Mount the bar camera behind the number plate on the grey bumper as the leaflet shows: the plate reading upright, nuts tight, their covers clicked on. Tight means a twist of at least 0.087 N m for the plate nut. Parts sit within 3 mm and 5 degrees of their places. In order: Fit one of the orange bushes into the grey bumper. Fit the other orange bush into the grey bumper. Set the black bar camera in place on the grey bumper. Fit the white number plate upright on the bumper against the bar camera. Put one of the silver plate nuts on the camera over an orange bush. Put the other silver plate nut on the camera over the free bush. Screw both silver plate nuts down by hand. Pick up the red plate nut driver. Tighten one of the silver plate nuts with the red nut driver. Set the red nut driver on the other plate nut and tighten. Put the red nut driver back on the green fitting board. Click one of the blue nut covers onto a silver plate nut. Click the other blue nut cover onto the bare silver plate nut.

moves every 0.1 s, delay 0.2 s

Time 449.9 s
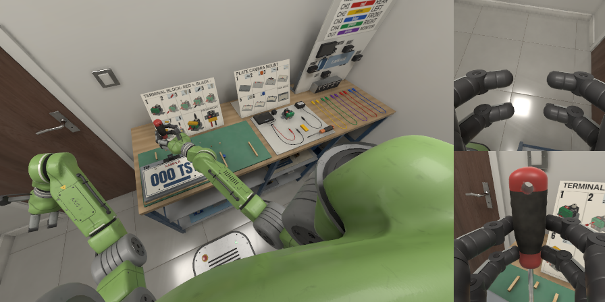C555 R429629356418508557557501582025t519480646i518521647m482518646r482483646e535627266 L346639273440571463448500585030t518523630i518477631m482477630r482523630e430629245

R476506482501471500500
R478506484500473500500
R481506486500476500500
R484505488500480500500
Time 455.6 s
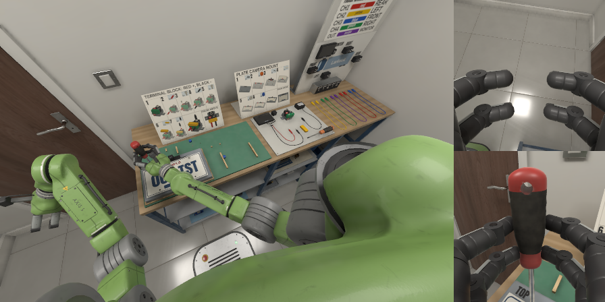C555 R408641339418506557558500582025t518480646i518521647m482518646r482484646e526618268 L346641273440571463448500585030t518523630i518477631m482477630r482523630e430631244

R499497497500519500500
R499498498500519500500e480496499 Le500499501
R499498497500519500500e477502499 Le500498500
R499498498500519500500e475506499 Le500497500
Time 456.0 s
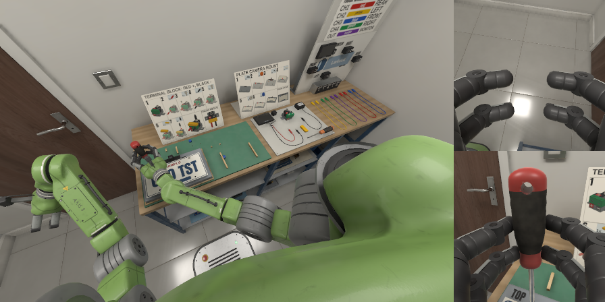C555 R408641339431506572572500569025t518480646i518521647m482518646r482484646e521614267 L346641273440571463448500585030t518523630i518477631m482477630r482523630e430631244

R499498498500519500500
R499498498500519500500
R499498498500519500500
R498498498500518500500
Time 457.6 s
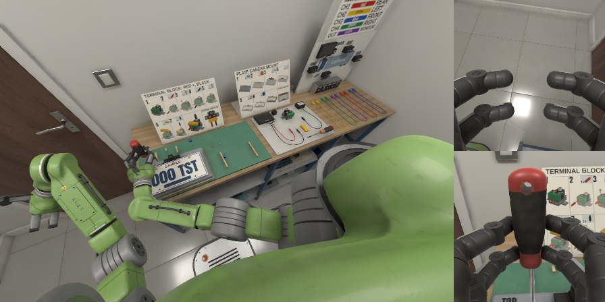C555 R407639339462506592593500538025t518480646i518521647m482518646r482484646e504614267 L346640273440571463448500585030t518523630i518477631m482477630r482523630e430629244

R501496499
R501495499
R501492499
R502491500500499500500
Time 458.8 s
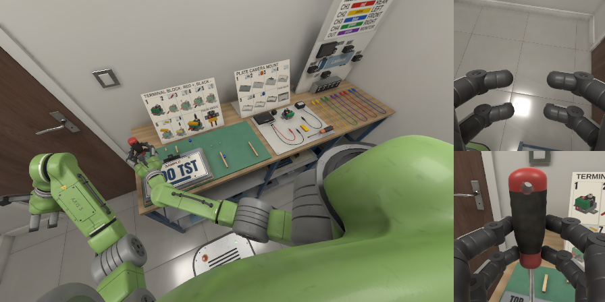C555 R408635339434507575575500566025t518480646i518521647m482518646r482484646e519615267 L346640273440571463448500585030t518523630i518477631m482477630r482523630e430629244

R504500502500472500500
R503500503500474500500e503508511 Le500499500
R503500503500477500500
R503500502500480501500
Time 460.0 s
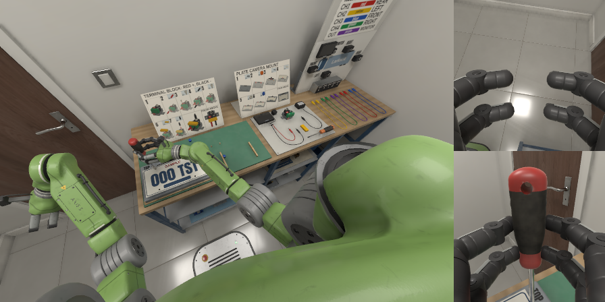C555 R409636339401506509509501600025t518480646i518521647m482518646r482484646e524620278 L346639273440571463448500585030t518523630i518477631m482477630r482523630e430628244

R501500499
R501501500m500463478r500534482
R501503500
R502503500
R502503499
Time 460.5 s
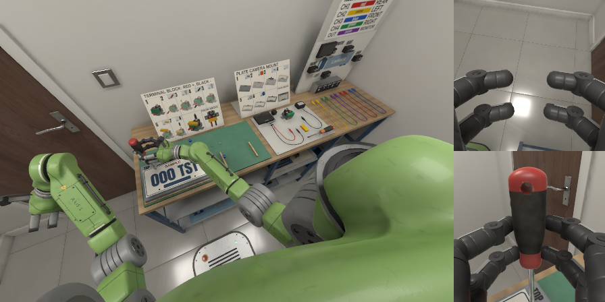C555 R408636340401506509509501600025t518480646i518521647m482518646r482483646e523620278 L346639273440571463448500585030t518523630i518477631m482477630r482523630e430628244

R502502499
R501503499
R501503499
R501502499
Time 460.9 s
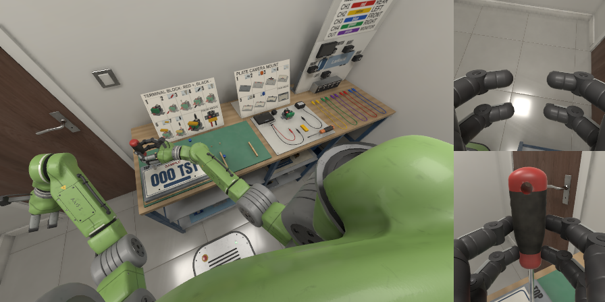C555 R409638339401506509509501600025t518480646i518521647m482518646r482483646e523621278 L346639273440571463448500585030t518523630i518477631m482477630r482523630e430628244

hold
hold
R501499498500507500500
R501499497500514500500
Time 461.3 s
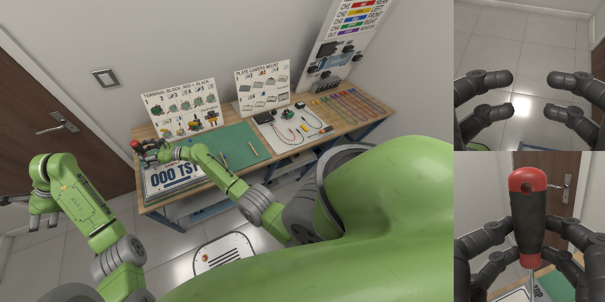C555 R408639339401506509509501600025t518480646i518521647m482518646r482483646e523621278 L346639273440571463448500585030t518523630i518477631m482477630r482523630e430628244

R501499496500518500500
R500498496500519500500
R500498497500519501500
R500498497500519501500
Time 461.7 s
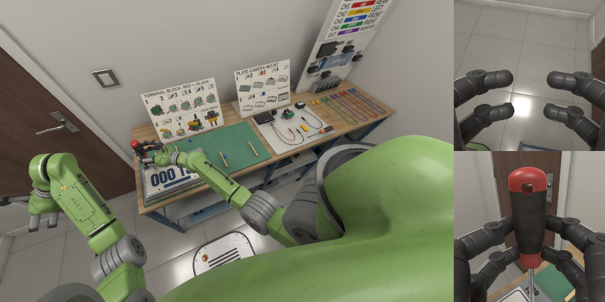C555 R408639339404506528528501596025t518480646i518521647m482518646r482484646e526621273 L346639273440571463448500585030t518523630i518477631m482477630r482523630e430628244

R500498497500519500500
R500498497500519500500
R499498497500519501500
R499498497500520501500e488504497 Le500499500
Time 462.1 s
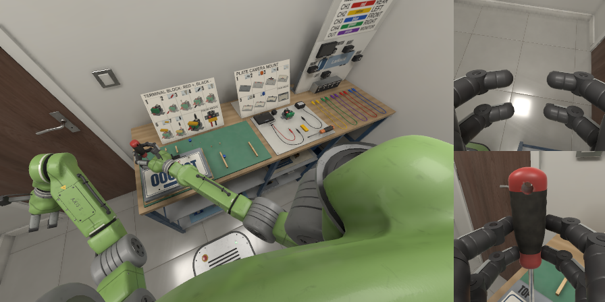C555 R408639339414507551551500586025t518480646i518521647m482518646r482484646e527621268 L346639273440571463448500585030t518523630i518477631m482477630r482523630e430628244

R499498497500520500500
R499498497500518500500
R500498498500512500500
hold
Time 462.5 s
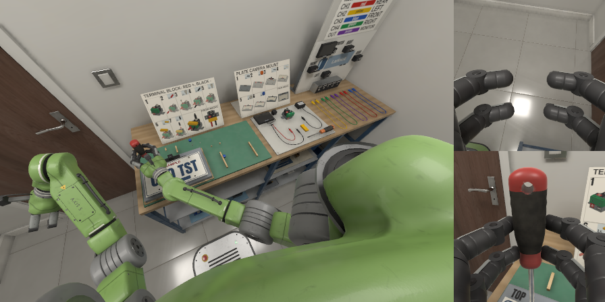C555 R408639339430506571571500570025t518480646i518521647m482518646r482484646e524622267 L346639273440571463448500585030t518523630i518477631m482477630r482523630e430628244

Rt500526488i500459477
hold
hold
R500498499500508501500
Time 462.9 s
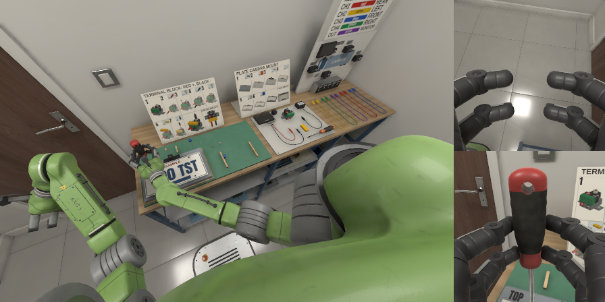C555 R408639339435506576576500565025t518480646i518521647m482518646r482484646e521622267 L346639273440571463448500585030t518523630i518477631m482477630r482523630e430628244

R499499498500516501500
R498499497500519500500
R498499497500519500500
R499499498500519500500
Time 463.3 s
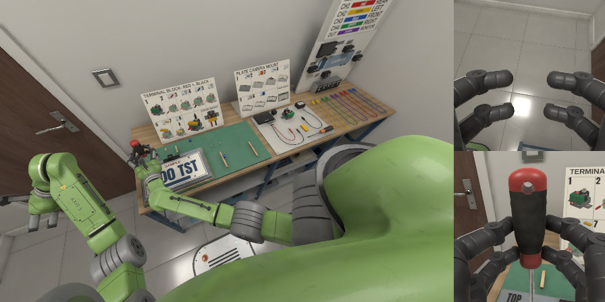C555 R408639339445506584584501555025t518480646i518521647m482518646r482484646e517622267 L346639273440571463448500585030t518523630i518477631m482477630r482523630e430628244

R499498498500518500500
R500498498499513500500
hold
hold
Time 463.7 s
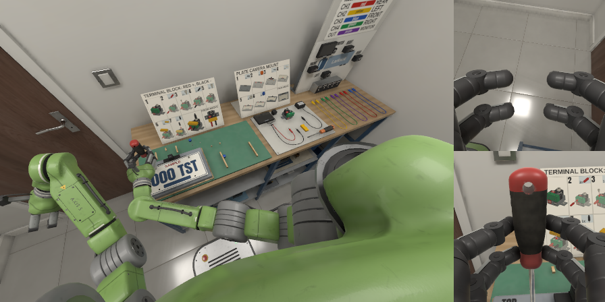C555 R407639339466506594594500534025t518481646i518521647m482518646r482484646e505620266 L346639273440571463448500585030t518523630i518477631m482477630r482523630e430628244

R503498499500501501500
hold
hold
R501499500500497500500
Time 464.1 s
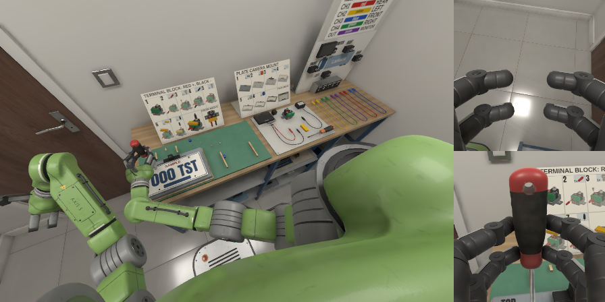C555 R408639339468506595595501532025t518481646i518521647m482518646r482484646e502619266 L346639273440571463448500585030t518523630i518477631m482477630r482523630e430628244

R502499500500492500500
R504498500500490500500
R504498500500492501500
R503497500
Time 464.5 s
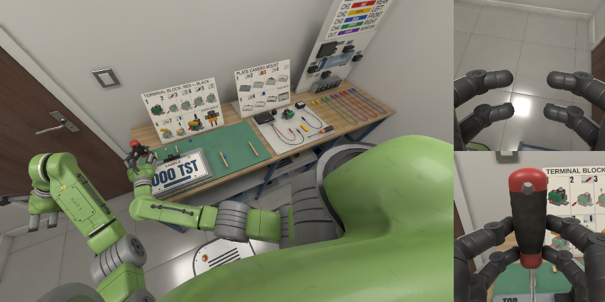C555 R408639339461506592592500539025t518480646i518521647m482518646r482484646e506620266 L346639273440571463448500585030t518523630i518477631m482477630r482523630e431628244

R502498499
R501496499
R501494499
R501492500
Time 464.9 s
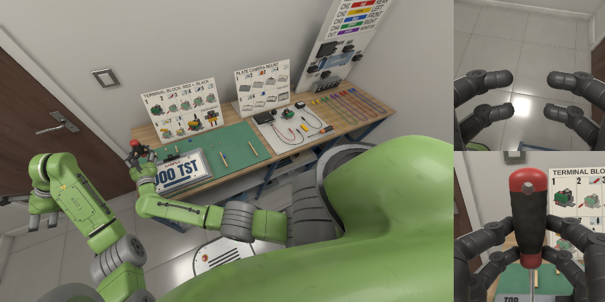C555 R408638339456506590590501544025t518481646i518521647m482518646r482484646e510620266 L346639273440571463448500585030t518523630i518477631m482477630r482523630e430628244

R502492500500499500500
R503494500500495500500
R503496500500491500500
R503499500500487500500
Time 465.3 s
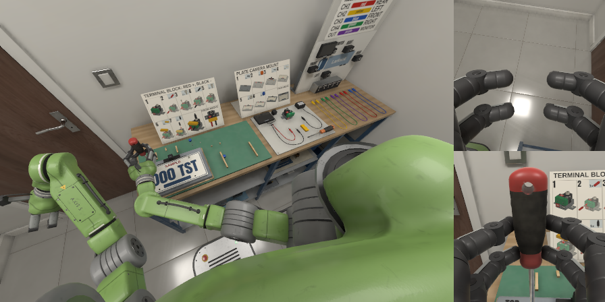C555 R408636339455506589589501545025t518481646i518521647m482518646r482484646e510620266 L346639273440571463448500585030t518523630i518477631m482477630r482523630e430628244

R503498501500483500500
R504499502500478500500
R505498502500473500500
R505498502500471500500
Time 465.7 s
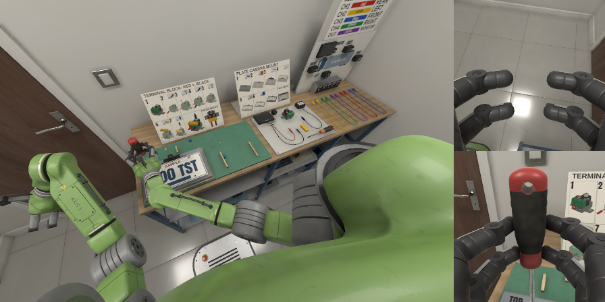C555 R408635339438507578578500562025t518480646i518521647m482518646r482484646e518620267 L346639273440571463448500585030t518523630i518477631m482477630r482523630e430628244

R505498502500471501500
R504499502500472501500e504489511
R503500502500474501500e498495515
R502500502500477500500e494502517 Le500499500
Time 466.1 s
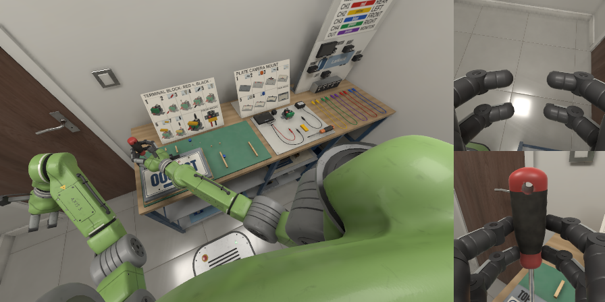C555 R408635339413506548549501587025t518480646i518521647m482518646r482484646e527617268 L346639273440571463448500585030t518523630i518477631m482477630r482523630e430628244

R503501502500480500500
R503500502500483499500
R503500502500486499500
R502499501500489500500i500459476m500462477r500533483
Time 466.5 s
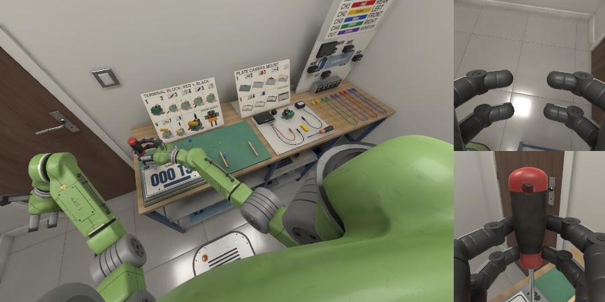C555 R409635339402506520520501598025t518480646i518521647m482518646r482484646e526617274 L346639273440571463448500585030t518523630i518477631m482477630r482523630e430627244

R501500500500492500500
hold
R501499499500498500500
hold
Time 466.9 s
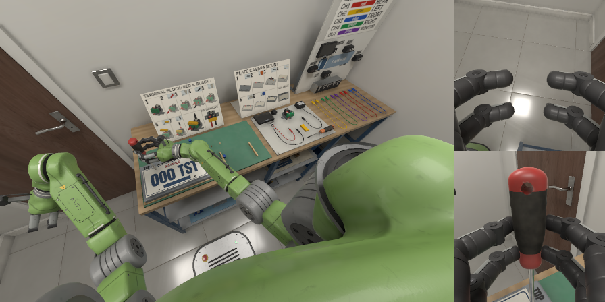C555 R409635339400507506506501600025t518480646i518521647m482518646r482484646e523616279 L346639273440571463448500585030t518523630i518477631m482477630r482523630e430627244

hold
R500499501
hold
R500500501
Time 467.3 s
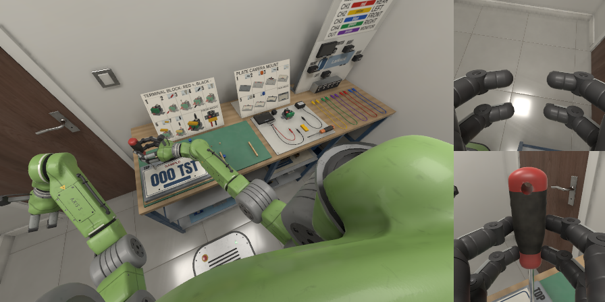C555 R409635339400507505505501600025t518480646i518521647m482518646r482483646e523616280 L346639273440571463448500585030t518523630i518477631m482477630r482523630e430627244

R501501500
R501501499
hold
hold
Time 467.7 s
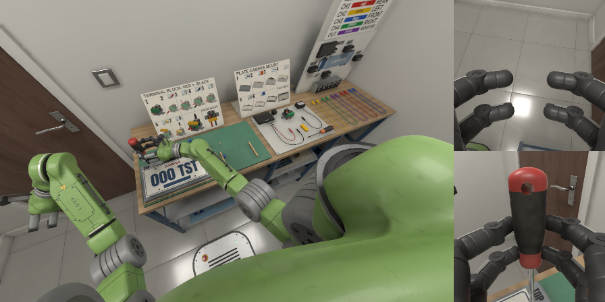C555 R408636340400507505505501600025t518480646i518521647m482518646r482483646e522616281 L346639273440571463448500585030t518523630i518477631m482477630r482523630e430627244

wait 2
R501500500
R501501500
R502502499
R502502499
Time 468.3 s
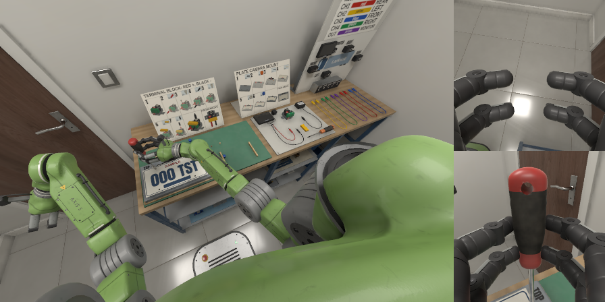C555 R408636340400507505505501600025t518480646i518521647m482518646r482483646e522616281 L346639273440571463448500585030t518523630i518477631m482477630r482523630e430627244

R502502499
R501503500
R501503499
hold
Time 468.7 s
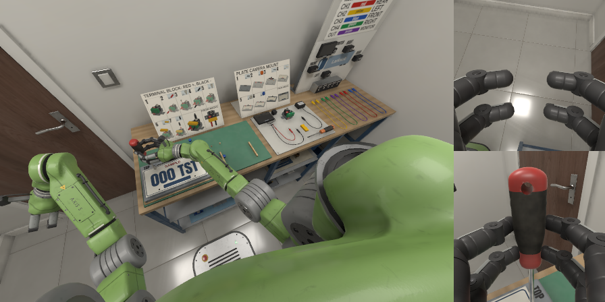C555 R408638340400507505505501600025t518480646i518521647m482518646r482483646e522617281 L346639273440571463448500585030t518523630i518477631m482477630r482523630e430627244

hold
hold
R501499498500508500500
R501499497500516500500
R501499496500519500500
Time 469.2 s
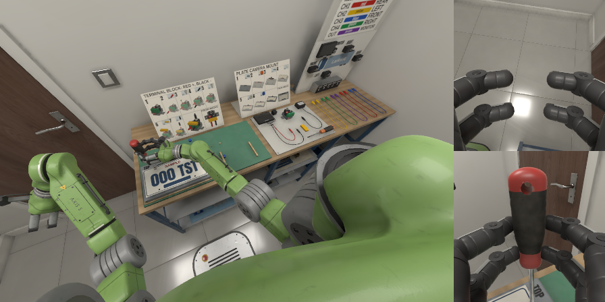C555 R408639340400507505505501600025t518480646i518521647m482518646r482483646e522617281 L346639273440571463448500585030t518523630i518477631m482477630r482523630e430627244

R501499496500520501500
R500499497500521501500
R500499498500520500500
R501499498500513500500
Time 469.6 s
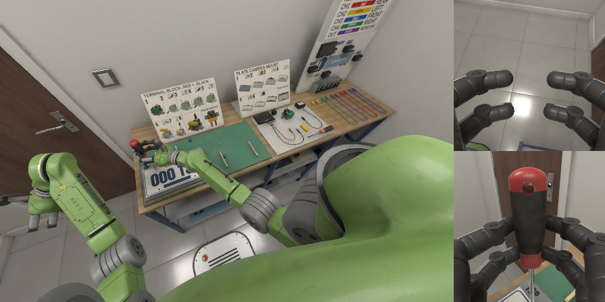C555 R408639339404507527527501596025t518480646i518521647m482518646r482484646e526619273 L346639273440571463448500585030t518523630i518477631m482477630r482523630e430627244

hold
R501499500500503501500t501525489m500461476r500532484
R501499500
R501499499500503500500
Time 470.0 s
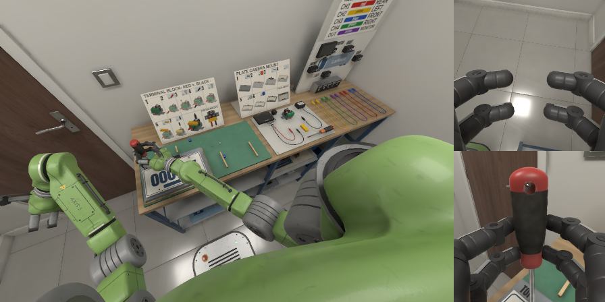C555 R408639339410507543543501590024t518481646i518521647m482519646r482484646e527620269 L346639273440571463448500585030t518523630i518477631m482477630r482523630e430627244

hold
hold
R501499499500508501500
R501499499500514501500
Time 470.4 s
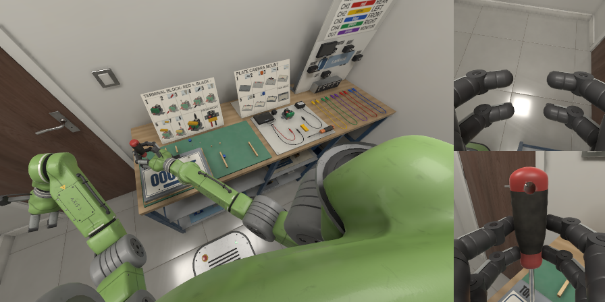C555 R408639339411507545545501589025t518481646i518521647m482518646r482484646e527620269 L346639273440571463448500585030t518523630i518477631m482477630r482523630e430627244

R500499498499516500500
R500499498499516500500
R500499498500517500500
R500499498500516500500
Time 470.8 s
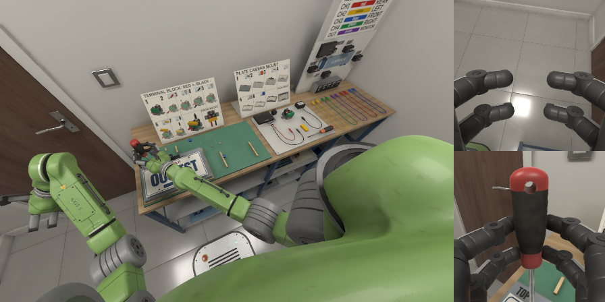C555 R408639340417506556556501583025t519481646i518522647m482519646r482484646e527621268 L346639273440571463448500585030t518523630i518477631m482477630r482523630e430627244

R500499498500511501500
hold
Rt500524490i500458475r500531486
hold
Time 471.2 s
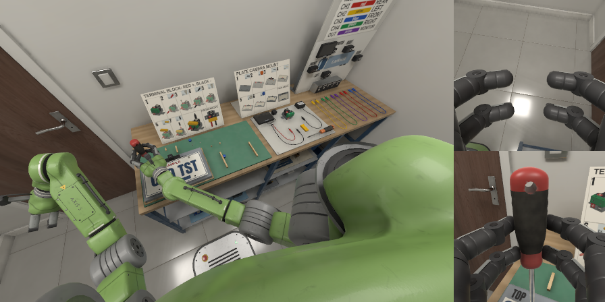C555 R408639339428506569570501572025t519481646i518522647m482519646r482484645e524622267 L346639273440571463448500585030t518523630i518477631m482477630r482523630e430627244

hold
hold
R501499499500509500500
R500499499500516500500
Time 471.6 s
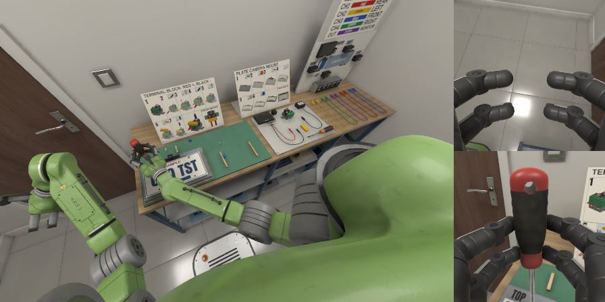C555 R408639339429506570570501571025t518481646i518522647m482519646r482484646e523623267 L346639273440571463448500585030t518523630i518477631m482477630r482523630e430627244

R499499498500520500500
R499499498499519500500
R501499499499513501500
Rt500522491i500457473m500460474r500529487
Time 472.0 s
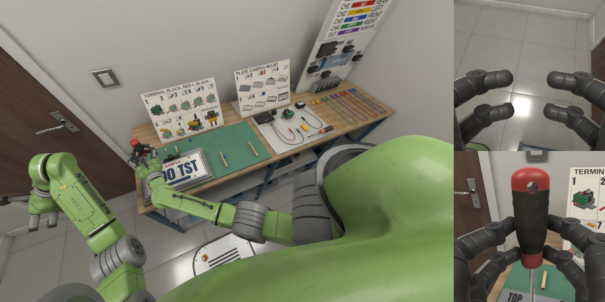C555 R408639339442506581582500558025t518482645i518523648m482520647r482485645e518622267 L346639273440571463448500585030t518523630i518477631m482477630r482523630e430627244

hold
R502499500500503500500
hold
hold
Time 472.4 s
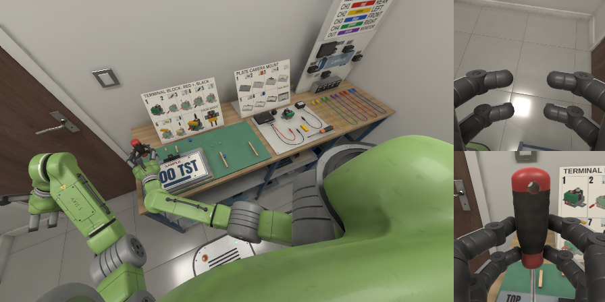C555 R408639339447506585585501553025t518482645i518523648m482520647r482485645e515622267 L346639273440571463448500585030t518523630i518477631m482477630r482523630e430627244

hold
hold
R503499500t500522492i500456473m500459473r500528488
R503499501
hold
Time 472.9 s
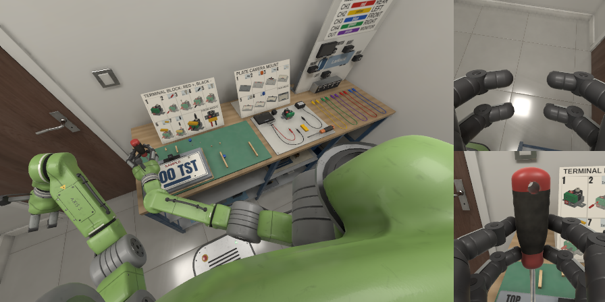C555 R408639339448506585585501552025t518482645i518523648m482520647r482485645e514622267 L346639273440571463448500585030t518523630i518477631m482477630r482523630e430627244

hold
hold
R503500501500497500500
R504500501500491500500
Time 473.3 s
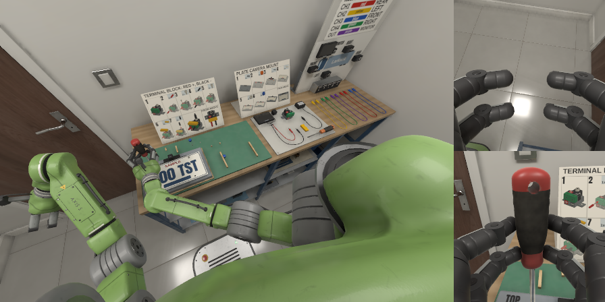C555 R408639340448506585585501552025t518482645i518523648m482520647r482485645e515622267 L346639273440571463448500585030t518523630i518477631m482477630r482523630e430627244

R504499501500489500500i500455471m500459472r500528488
R504499500500491500500
R502498500t500524490i500457473m500461474r500531486
R501497500500499500500
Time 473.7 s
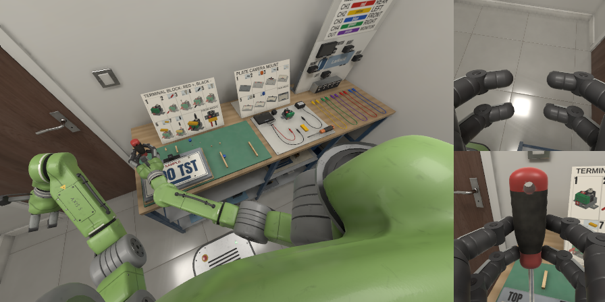C555 R408639340437507577577501563025t518480646i518521647m482518646r482483646e520622267 L346639273440571463448500585030t518523630i518477631m482477630r482523630e430627244

R501495500i500459474m500462475r500533484
R502493500
R502489499
R502487499501501501500
